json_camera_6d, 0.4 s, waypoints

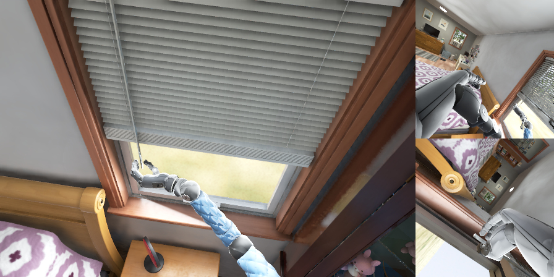R -250 102 1090, -50 -67 55, -86 35 -37, 18, tips 16 29 124, 25 64 125, 6 64 125, -14 65 121. L -23 540 351, -1 -49 87, 98 16 10, 96, tips 17 13 122, 29 -106 124, 6 -107 125, -18 -107 121. Camera 2229, 6 -66 -75
{"right": {"position": [-0.250, 0.102, 1.090], "rotation": [-0.058, 0.658, 0.751, -0.863, 0.345, -0.369], "gripper": 0.018, "thumb": [0.016, 0.029, 0.124], "index": [0.025, 0.064, 0.125], "middle": [0.006, 0.064, 0.125], "ring": [-0.014, 0.065, 0.121]}, "left": {"position": [-0.023, 0.540, 0.351], "rotation": [0.186, -0.856, -0.482, 0.982, 0.157, 0.101], "gripper": 0.096, "thumb": [0.017, 0.013, 0.122], "index": [0.029, -0.106, 0.124], "middle": [0.006, -0.107, 0.125], "ring": [-0.018, -0.107, 0.121]}}

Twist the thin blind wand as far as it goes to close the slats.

{"right": {"position": [-0.253, 0.101, 1.091], "rotation": [-0.066, 0.658, 0.750, -0.998, -0.025, -0.066], "gripper": 0.019, "thumb": [0.016, 0.029, 0.124], "index": [0.025, 0.064, 0.124], "middle": [0.006, 0.065, 0.124], "ring": [-0.014, 0.065, 0.121]}, "left": {"position": [-0.024, 0.541, 0.351], "rotation": [0.187, -0.855, -0.483, 0.982, 0.157, 0.101], "gripper": 0.096, "thumb": [0.017, 0.013, 0.122], "index": [0.029, -0.106, 0.124], "middle": [0.006, -0.107, 0.125], "ring": [-0.018, -0.107, 0.121]}}
